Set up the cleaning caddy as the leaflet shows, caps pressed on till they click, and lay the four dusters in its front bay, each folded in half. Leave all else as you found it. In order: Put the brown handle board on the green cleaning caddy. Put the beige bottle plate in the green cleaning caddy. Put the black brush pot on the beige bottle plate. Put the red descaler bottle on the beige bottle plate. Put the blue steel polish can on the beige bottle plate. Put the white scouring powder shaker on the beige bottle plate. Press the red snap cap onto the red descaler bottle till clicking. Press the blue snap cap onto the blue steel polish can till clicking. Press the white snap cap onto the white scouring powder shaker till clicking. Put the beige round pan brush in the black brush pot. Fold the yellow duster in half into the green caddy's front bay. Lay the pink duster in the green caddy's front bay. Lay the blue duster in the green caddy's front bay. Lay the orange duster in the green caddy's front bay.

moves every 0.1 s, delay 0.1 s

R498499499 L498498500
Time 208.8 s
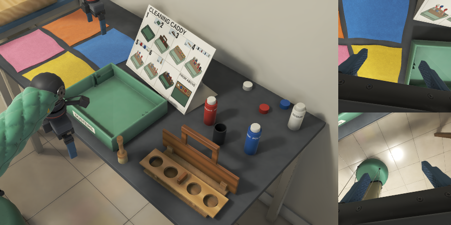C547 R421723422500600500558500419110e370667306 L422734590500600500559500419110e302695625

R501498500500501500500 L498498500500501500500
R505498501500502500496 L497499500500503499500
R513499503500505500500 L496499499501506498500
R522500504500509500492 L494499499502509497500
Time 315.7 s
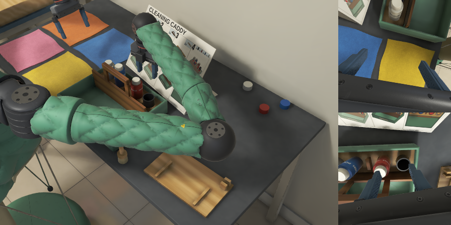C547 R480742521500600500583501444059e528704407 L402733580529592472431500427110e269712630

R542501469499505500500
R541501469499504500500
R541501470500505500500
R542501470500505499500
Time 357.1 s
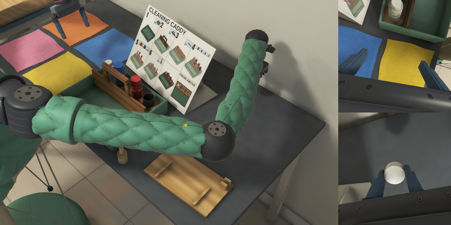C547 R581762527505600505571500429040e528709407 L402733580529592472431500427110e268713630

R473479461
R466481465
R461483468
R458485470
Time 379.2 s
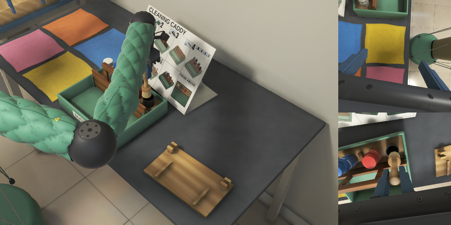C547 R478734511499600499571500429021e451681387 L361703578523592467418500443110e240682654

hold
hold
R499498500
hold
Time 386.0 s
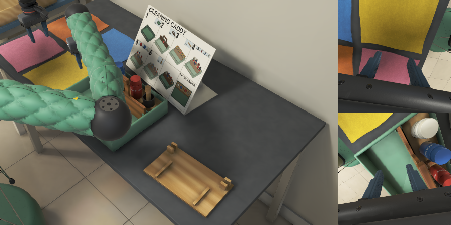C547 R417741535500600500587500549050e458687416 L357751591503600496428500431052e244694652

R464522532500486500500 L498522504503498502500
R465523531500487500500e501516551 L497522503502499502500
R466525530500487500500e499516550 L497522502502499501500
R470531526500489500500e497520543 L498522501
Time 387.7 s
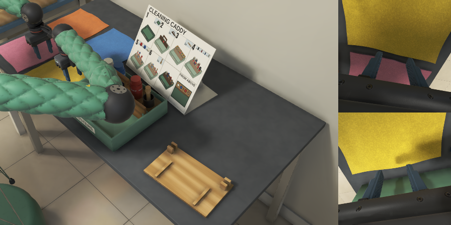C547 R397774553500600500571500571050e457705444 L357774593500600500430500429052e246705650

R498520499 L500521499
R499521499 L499521499
R499519499 L499519499
R499514499499500499500 L499515499
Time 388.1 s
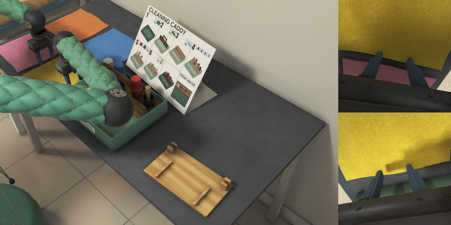C547 R397783553500600500571500571050e456710444 L357783593499600500430499429052e246709649

R499509499 L499509499e504503499
R499505499 L499505499
R499503499 L499502499501500500497
L499501499
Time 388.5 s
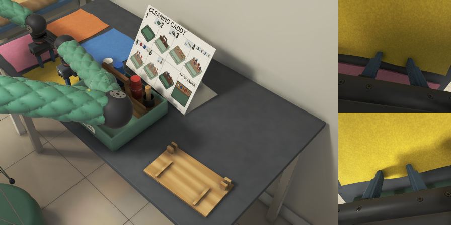C547 R397786553501600499571500571050e455711444 L357786593500600500430500429052e247710649

L499501500500500500500
hold
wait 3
R499500499500500500490 L499501499500500500490
R499500499500500500490 L499501499500500500490
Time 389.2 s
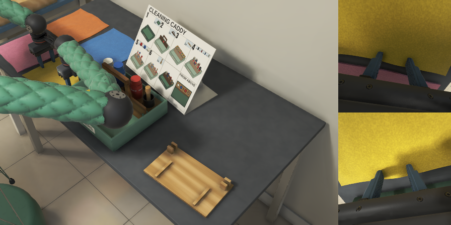C547 R397786553501600499570500571050e455711444 L357786593500600500430500429049e246710649

R499501499500500500490 L499501500500500500490
R499500499500500500490 L499501500500500500490
R500500500500500500490 L499501499500500500490
R500500500500500500490 L499501499500500500490
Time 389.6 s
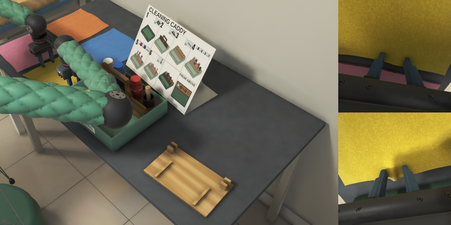C547 R396786553501600499570500571031e455711444 L357786593500600500429500429032e246710649

R500500500500500500490 L499501499500500500490
R499500499500500500490 L499501499500500500490
R499500499500500500490 L499501499500500500490
R500500499500500500493 L499501499500500500490
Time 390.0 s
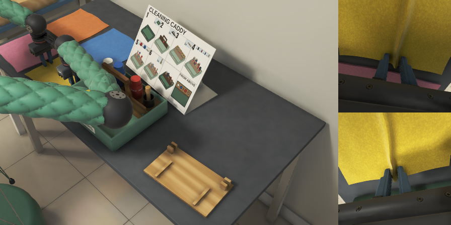C547 R396786553500600499570500571013e455711444 L357786593500600500430500429014e246710649

R500500500500500500494 L499501499500500500493
L499501499500500500493
hold
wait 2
R500500500500500499490
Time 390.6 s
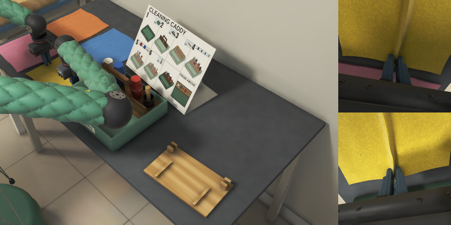C547 R396786553500600499570500571006e455711444 L357786593500600500430500429007e246710649

hold
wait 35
R500498500 L499499499
R500496500 L499496499
R500491500 L499492499
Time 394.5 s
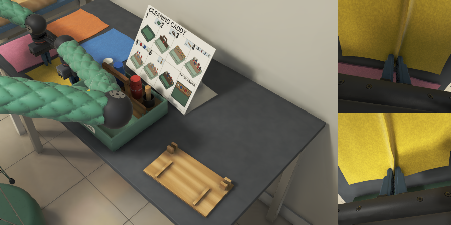C547 R396785553501600499570500571005e455711444 L357786593500600500430500429006e246710649

R499486499e502492503 L499486499
R498479499 L499479499
R498476499 L499476500
R499472500 L499472500
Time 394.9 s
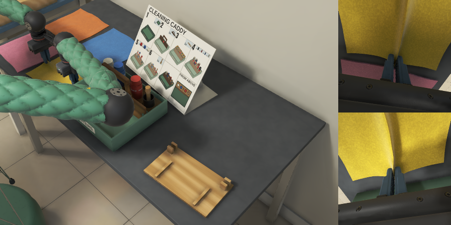C547 R396780553501600499570500571005e456707444 L357780592500600500430500429006e246706650

R499471500 L499471499
R499470499 L499470500
R499469500 L499470500
R499469500 L499469500
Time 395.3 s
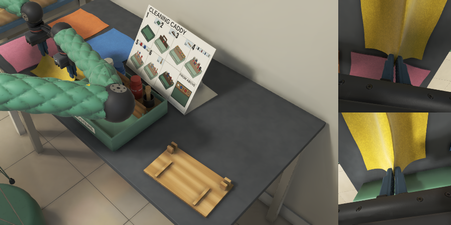C547 R396768553501600500570500571005e458702444 L357768593500600500430500429006e246701651

R499469500 L499469499e505486502
R499470499 L499470499e505485502
R499470499 L500469499e505485502
R499469500 L499469500
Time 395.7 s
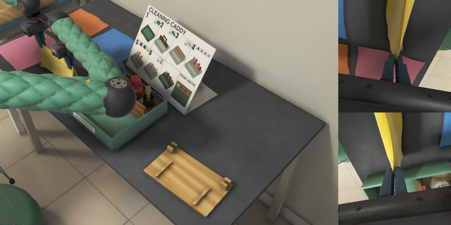C547 R396757553501600499570500571005e458698444 L357758592500600500429500429006e246696652

R499470500e502487505 L499470500
R499471500e502486505 L499471499
R498474499 L499475499
R498478499 L499479499
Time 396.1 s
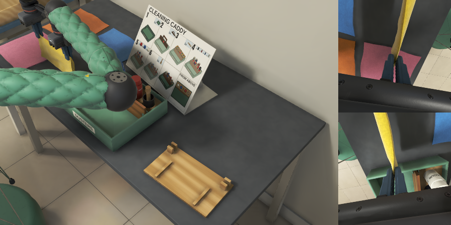C547 R396744553501600499570500571005e459691445 L357744592500600500430500429006e247689653

R499482499 L499482499
R499488500 L499488499
R499492500 L499492500
L499496500
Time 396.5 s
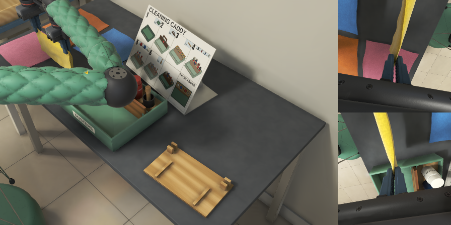C547 R396738553501600499570500571005e460689446 L357739592500600500429500429006e247687653

hold
hold
hold
hold
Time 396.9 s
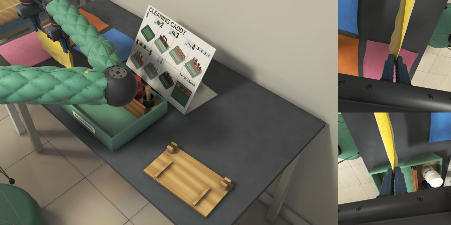C547 R396738553501600499570500571005e460689446 L357738592500600500429500429006e247687653

hold
R499499499
hold
hold
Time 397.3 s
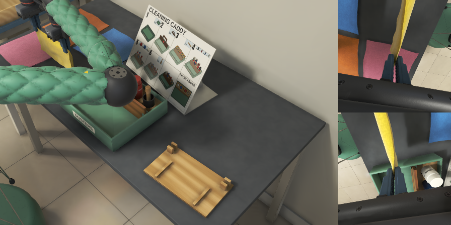C547 R396738553501600499570500571005e460689446 L357738592500600500429500429006e247687653

hold
hold
hold
hold
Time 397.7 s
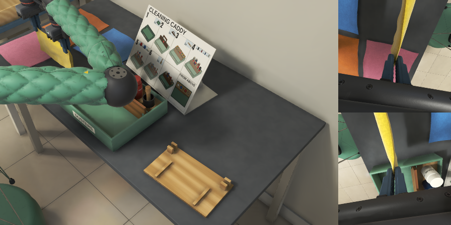C547 R396738553501600499570500571005e460689446 L357738592500600500429500429006e247687653

hold
hold
hold
hold
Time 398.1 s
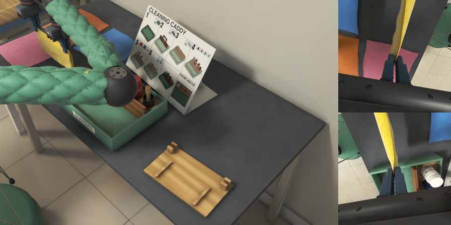C547 R396738553501600499570500571005e460689446 L357738592500600500429500429006e247687653

hold
hold
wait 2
R501497497 L501497497
R504496494 L504495495
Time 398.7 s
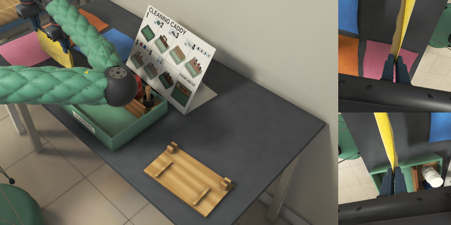C547 R396738553501600499570500571005e460689445 L357738592500600500430500429006e247687653

R509493490 L509493490
R513491486 L513491485
R519488481 L519489479
R524489477 L523489476e538496494
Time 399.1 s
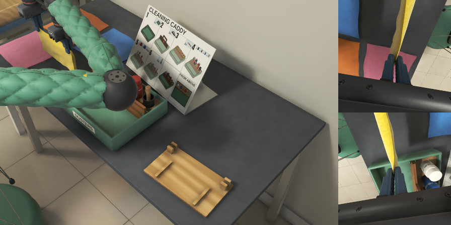C547 R401735549501600499570500571005e460687440 L361735588500600500430500429006e253686653

R527491474 L526492473
R527495473e499493462 L527496473
R527497473 L528498473
R528498474500500500500 L528498474
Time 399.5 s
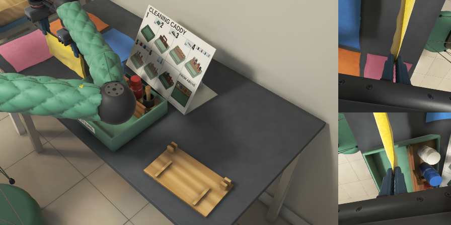C547 R412733538501600500570500571005e460685425 L373733577500600500429500429006e268685650

R527498474 L527499475
R528498474 L528499474
R527498474 L527498474
R527498474 L527498474
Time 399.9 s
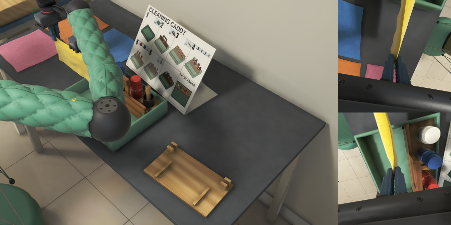C547 R424733528500600500570500571005e457683408 L385733567499600500430500429006e284686645

R528497474 L527499474e540500481
R528498474e491495470 L528499473e540500480
R527498474 L528498474e538501479
R528497474 L528498473e537502478
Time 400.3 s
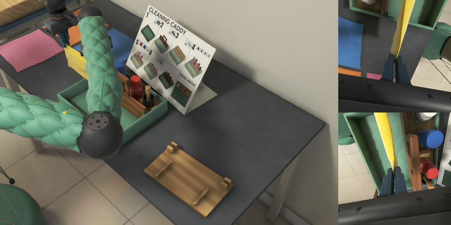C547 R436733517500600500570500571005e454681394 L397733556499600500430500429006e299685638

R528498474 L527499474
R527498474 L527499475
R528498474 L527499474
R528499474 L527500474
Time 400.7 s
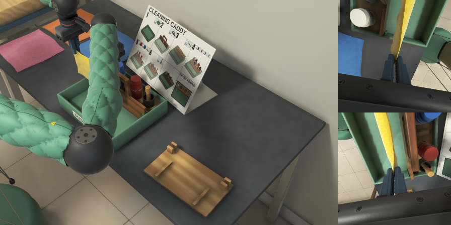C547 R450732505500600500570500571005e447678378 L410733544499600500430500429006e316686627

R526507478 L526507478
R523516483 L523516484
R516525493 L516525493
R509529500 L509531500e507517491
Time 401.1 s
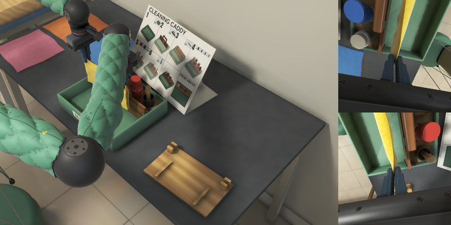C547 R460739497500600500570500571005e444679373 L420740536499600500429500429006e325689619

R504528504 L504530504e503514495
R502522504 L502522504e503513495
R501516502 L500515502e503512495
R500509501 L499509501
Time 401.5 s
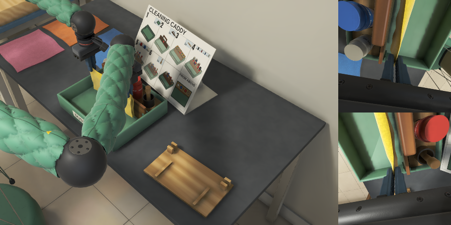C547 R462749499501600499570500571005e445681374 L422750538500600500430500429006e325693619

hold
L499500500
hold
hold
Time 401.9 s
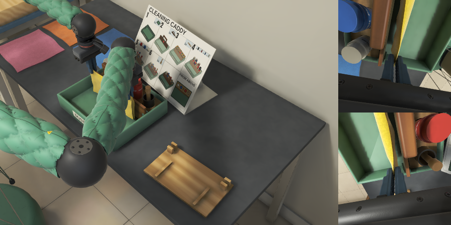C547 R462750499501600500570500571005e445681374 L422751538500600500429500429006e325695618

R499499500
hold
L498498501
R498498501
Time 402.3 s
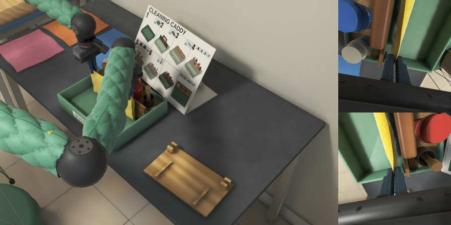C547 R462751499501600500570500571005e445682374 L422752538500600500429500429006e325695619

hold
hold
hold
hold
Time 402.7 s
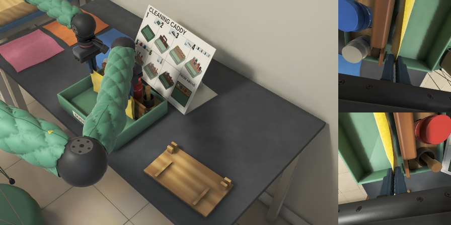C547 R462751499501600500570500571005e445682375 L422751538500600500429500429006e325694619

hold
hold
hold
hold
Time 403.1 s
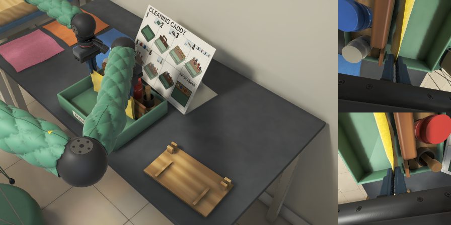C547 R462751499501600500570500571005e445682375 L422751538500600500429500429006e325694619

hold
hold
R499500500 L498500500
R499503499 L498502499
R498507498 L497506498
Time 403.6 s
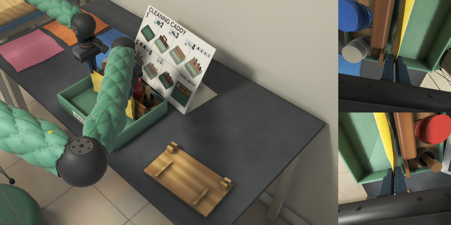C547 R462751499501600500570500571005e445682375 L422752538500600500429500429006e325695619

R496510497 L495509496
R493511494500500501500 L492511494
R490511491 L490511491
R488510489 L488510489
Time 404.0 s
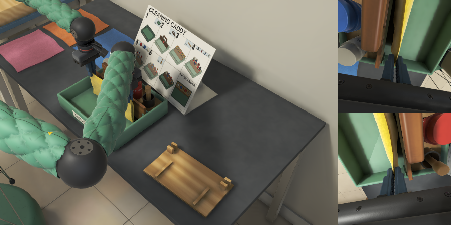C547 R461756498500600500570500571005e444682373 L420756536500600500429500429006e324698618

R487510489 L487510488
R488510489 L488509489
R488510489 L488510489
R489510489 L489511490
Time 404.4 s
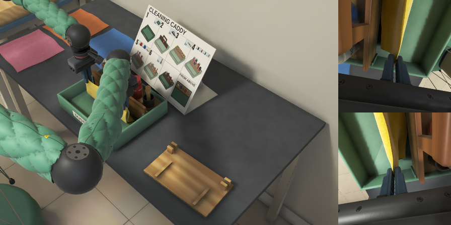C547 R456761493500600500570500571005e442682369 L416761532500600500429500429006e324701618

R489511489 L488512490
R488511490 L488511490e502508496
R489511490 L489511490e502507496
R489512490 L490512491
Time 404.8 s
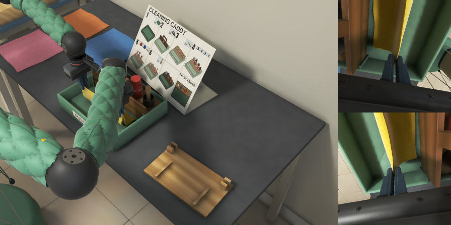C547 R452765489500600500570500571005e441682367 L412765528500600500429500429006e323704618

R489513490 L490513491
R489513491 L490512491
R490512491 L490512491
R491513491 L490513491
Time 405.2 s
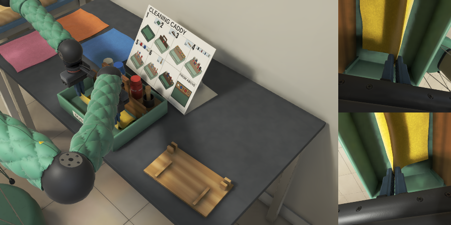C547 R448772485500600500570500571005e439682364 L408772524500600500430500429006e323708616

R491513491 L490514492
R491512492 L491512493
R492510494 L492510494
R494507496 L494507495
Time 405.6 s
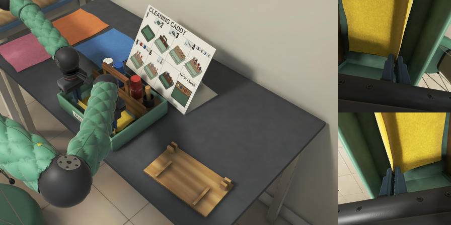C547 R445778482500600500570500571005e438683362 L405778521500600500430500429006e322712616

R496503497 L496504497
hold
L498499499
R499499500
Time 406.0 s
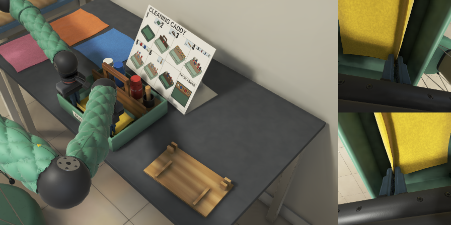C547 R444779481500600500570500571005e437683362 L404780520500600500430500429006e322713615

hold
R499499500500500500516 L499498500500500500514
hold
hold
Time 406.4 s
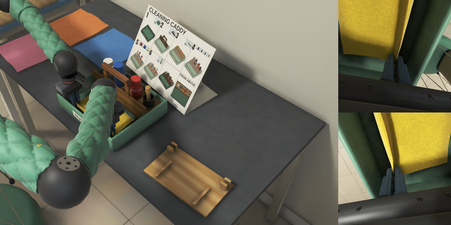C547 R444780481500600500570500571009e437683362 L404779520500600500429500429019e322713615

hold
hold
hold
hold
hold
hold
L499499500
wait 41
R498495500 L498496500
R498491500 L498492500
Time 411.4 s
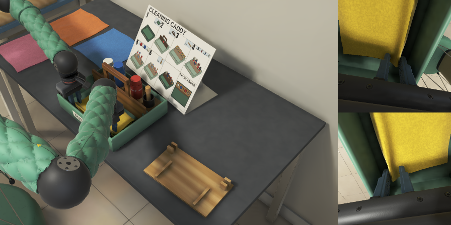C547 R444780481500600500570500571021e437683362 L404779520500600500430500429020e322712615

R499485500 L499485500
R499480500 L499479500
R499473500 L499472500
R499467500 L498468500e505485501
